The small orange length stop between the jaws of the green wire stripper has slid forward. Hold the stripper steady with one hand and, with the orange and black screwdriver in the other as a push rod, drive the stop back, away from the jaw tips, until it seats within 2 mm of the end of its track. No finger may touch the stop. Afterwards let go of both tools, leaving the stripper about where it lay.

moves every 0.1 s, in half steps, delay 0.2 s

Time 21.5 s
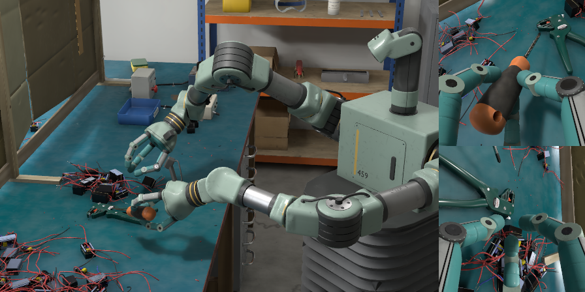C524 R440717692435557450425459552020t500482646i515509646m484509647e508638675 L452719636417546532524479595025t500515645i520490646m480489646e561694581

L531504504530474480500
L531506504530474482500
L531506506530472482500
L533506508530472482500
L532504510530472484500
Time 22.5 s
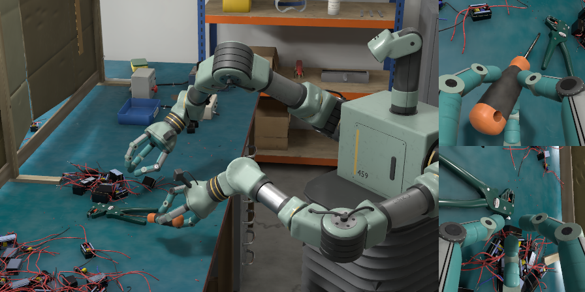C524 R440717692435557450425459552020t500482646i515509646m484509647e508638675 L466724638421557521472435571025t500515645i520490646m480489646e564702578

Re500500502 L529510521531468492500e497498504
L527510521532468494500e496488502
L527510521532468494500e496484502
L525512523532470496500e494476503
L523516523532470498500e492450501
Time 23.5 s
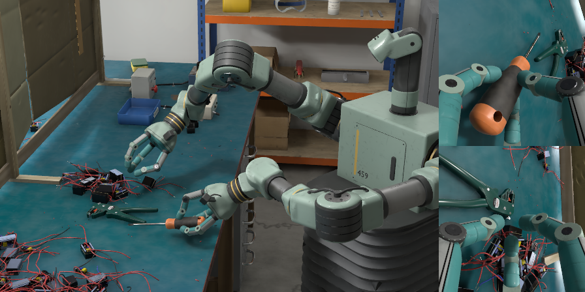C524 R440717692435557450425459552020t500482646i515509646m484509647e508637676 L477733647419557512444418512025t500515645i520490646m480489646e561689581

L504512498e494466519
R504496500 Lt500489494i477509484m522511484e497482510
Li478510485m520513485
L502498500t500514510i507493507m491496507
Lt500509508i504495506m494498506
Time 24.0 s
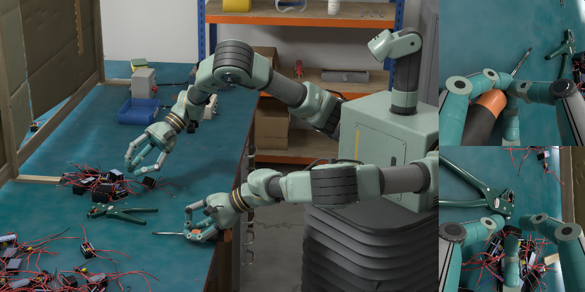C524 R440717692435557450425459552020t500482646i515509646m484509647e508637676 L477739648418557511444418508000t500501637i509498640m493494640e559676587

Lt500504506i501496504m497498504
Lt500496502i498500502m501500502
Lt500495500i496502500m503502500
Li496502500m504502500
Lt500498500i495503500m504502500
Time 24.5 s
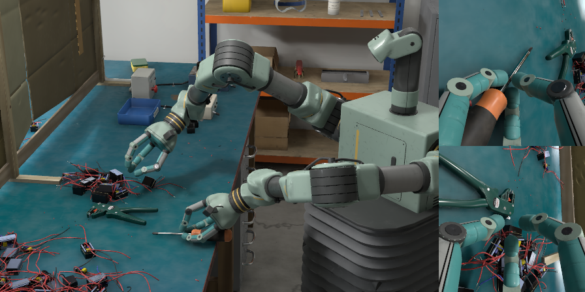C524 R440717692435557450425459552020t500482646i515509646m484509647e508637676 L477739647419557511444418508007t500507646i512493647m488493646e559676587

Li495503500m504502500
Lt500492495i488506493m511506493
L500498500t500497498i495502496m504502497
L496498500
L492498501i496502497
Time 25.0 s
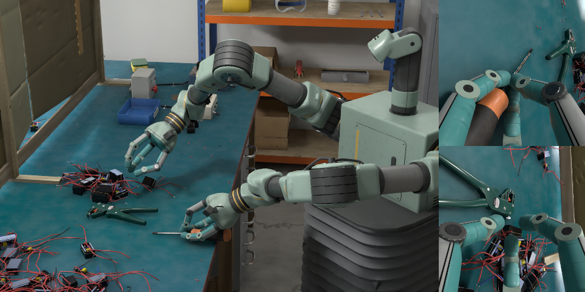C524 R440717692435557450425459552020t500482646i515509646m484509647e508637676 L477739648419557511444418508001t500505647i509495648m491495647e559676587

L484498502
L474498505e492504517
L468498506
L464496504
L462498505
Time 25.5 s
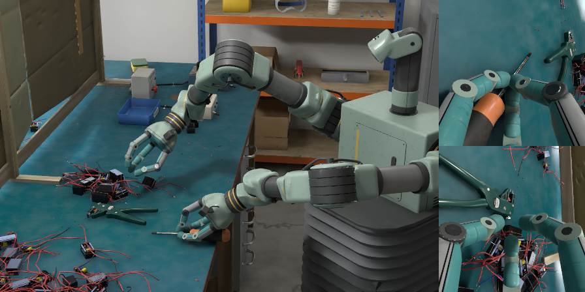C524 R440716692435557450425459552020t500482646i515509646m484509647e508637676 L474740648419557511443418508001t500505646i509495646m491495646e558677588

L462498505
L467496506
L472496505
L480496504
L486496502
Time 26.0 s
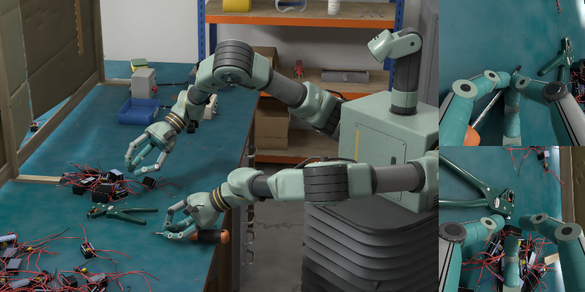C524 R440717692435557450425459552020t500482646i515509646m484509647e508637676 L465740649419557511443418508001t500504646i509495646m491495646e556679594

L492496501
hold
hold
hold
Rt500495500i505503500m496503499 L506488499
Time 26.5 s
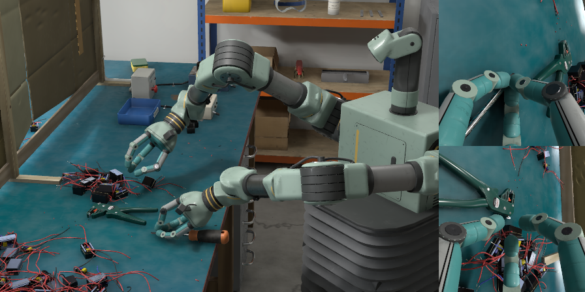C524 R440717692435557450425459552020t500482646i515509646m484509647e508637676 L461739650419557511443418508001t500504646i508495646m491495646e555680596

Rt500486500i512507500m489507499 L510476499500502500500t500504500i501500499m499500499
Rt500481500i517510500m484510500 L525458493500508498500t500513501i507496500m493496500e512458480
Rt500486500 L545448488499514492500t500516500i511494500m489494500e522440465
L570444481498514486500t500514500e533422456
L590452479498510482500m494497501
L604466477496506482500
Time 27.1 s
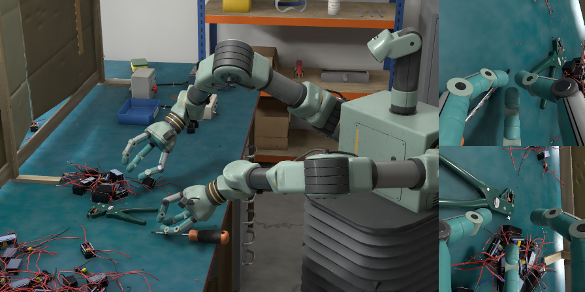C524 R440716692435557450425459552054t500464647i530517646m470517647e508637676 L465733649420559514442419511016t500515647i514492646m486492646e557673593

L610480476496502484500
L612492476496500486500e541454457
L612498476499500488500e541462459
L610510476499500490500
L602524479
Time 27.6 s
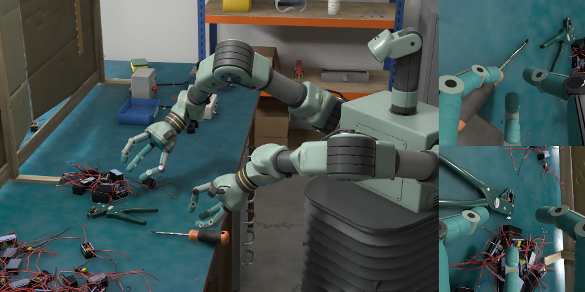C524 R440716692435557450425459552060t500462647i533519646m467519647e508637676 L488727643429568516433427515030t500523646i519489646m480489647e567658581

L575536485
L543544493500500502500
L518538498
L504524500
L502510500
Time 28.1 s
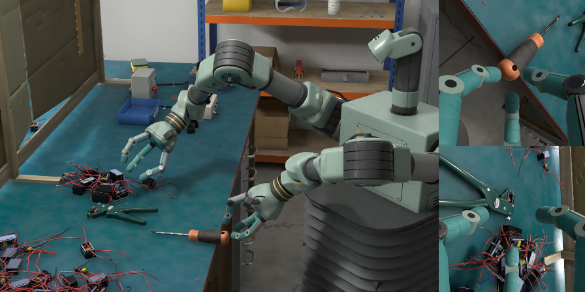C524 R440716692435557450425459552060t500462647i533519646m467519647e508637676 L508733639431571516431430516030t500523646i520489646m480489647e572658573

hold
hold
L502498500
hold
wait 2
L492496503e497494506
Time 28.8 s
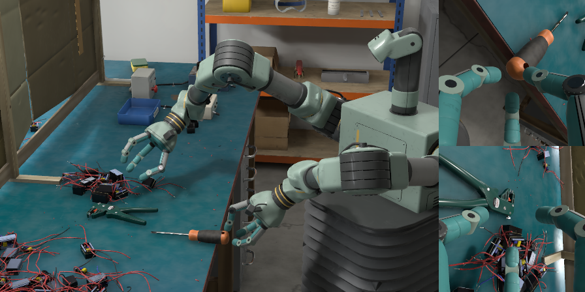C524 R440717692435557450425459552060t500462647i533519646m467519647e508637676 L508737639431571516431429516030t500523646i520489646m480489647e571662572

L482494504
L472494505
L468494506
L465496508
L461498511
L457498511
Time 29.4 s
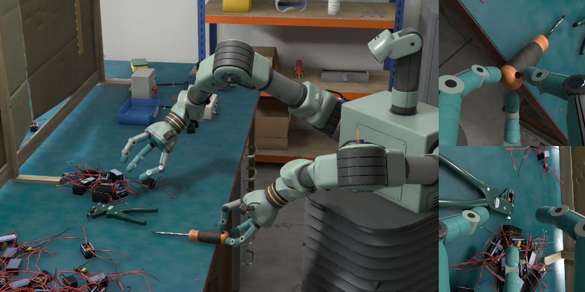C524 R440717692435557450425459552060t500462647i533519646m467519647e508637676 L503736640431571516431429516030t500523646i520489646m480489647e570661574

L455498510
L457496509
L463496507e485504522
L472496505i500500501
L480496504m501499500
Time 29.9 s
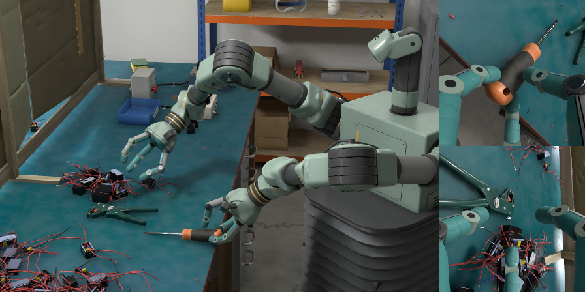C524 R440717692435557450425459552060t500462647i533519646m467519647e508637676 L493736642431571516431429516030t500523646i520488646m480489647e566663579

L490498503
hold
hold
Li499501499
Lm500501500
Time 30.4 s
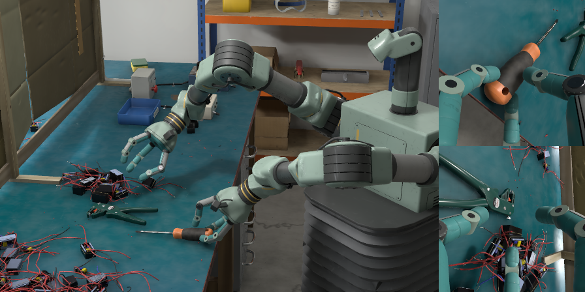C524 R440717692435557450425459552060t500462647i533519646m467519647e508637676 L488736644431571516431429516031t500523646i521488647m480488647e564663582

Lt500504500i503499499m496499500
L504494500t500513500i512493499m488494499
L504492500t500520500i519489499m482489499
L502490500t500518500i516490500m484490500
L502488500m490494500
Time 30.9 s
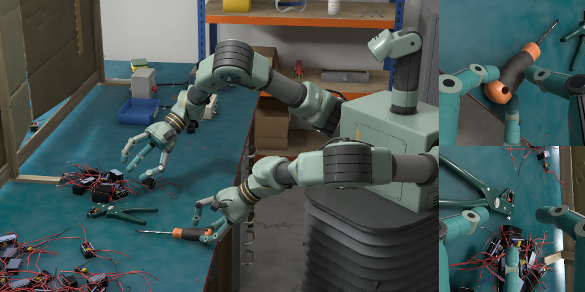C524 R440717692435557450425459552060t500462647i533519646m467519647e508637676 L488736644431571516431429516039t500528646i523487646m476487647e564663582

L502482500t500504500
L502472500
L504458500
L504444500e515458504
L502432500
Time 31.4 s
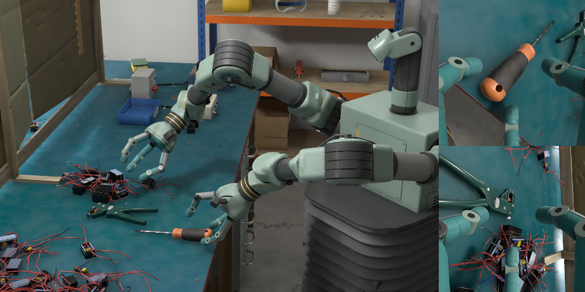C524 R440717692435557450425459552060t500462647i533519646m467519647e508637676 L488733644431571516431429516075t500545646i539477646m461477646e565661582

L502428500
L502430500
L504440500
L502456500
L502470500
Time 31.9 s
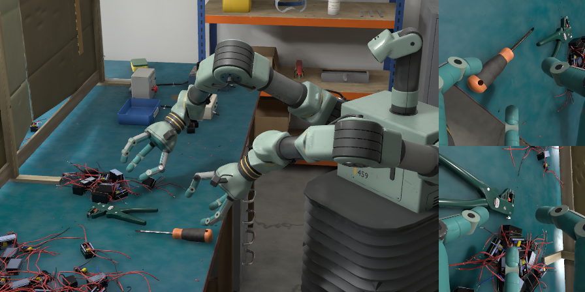C524 R440716692435557450425459552060t500462647i533519646m467519647e508637676 L488719644431571516431429516075t500545646i539477646m461477646e569650583

hold
hold
hold
hold
hold
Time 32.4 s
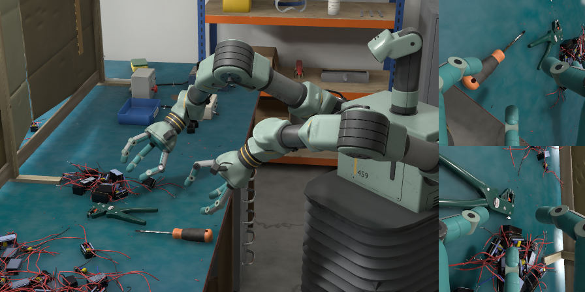C524 R440717692435557450425459552060t500462647i533519646m467519647e508637676 L488712643431571516431429516075t500545646i539477646m461477646e571646583

hold
hold
hold
hold
hold
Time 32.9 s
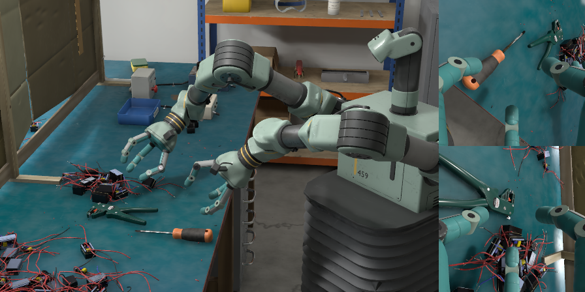C524 R440717692435557450425459552060t500462647i533519646m467519647e508637676 L488712643431571516431429516075t500545646i539477646m461477646e571646583

hold
hold
hold
hold
hold
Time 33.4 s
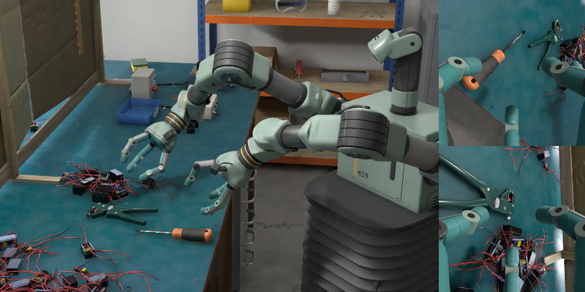C524 R440717692435557450425459552060t500462647i533519646m467519647e508637676 L488712643431571516431429516075t500545646i539477646m461477646e571646583

done
